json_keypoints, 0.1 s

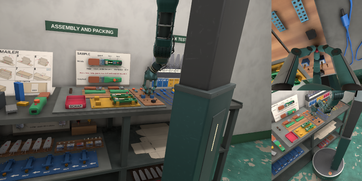R 387 -332 43, 0 0 -100, -97 -24 0, 8, tips 0 -12 152, 11 6 153, -11 6 153. Base. Camera -313 537 357, 67 -70 -27, -70 -71 8
{"arm": {"points": [387.6, -331.9, 163.3, 401.3, -328.9, 43.3, 373.6, -335.6, 43.4], "thumb": [0.0, -12.4, 152.5], "index": [11.1, 6.4, 152.8], "middle": [-10.7, 6.2, 152.8]}, "base": [0.0, 0.0, 0.000]}

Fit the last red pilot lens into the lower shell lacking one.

{"arm": {"points": [387.4, -331.9, 163.3, 397.0, -329.8, 43.3, 377.6, -334.5, 43.3], "thumb": [0.0, -8.8, 152.4], "index": [7.2, 4.1, 152.8], "middle": [-6.9, 3.8, 152.8]}}
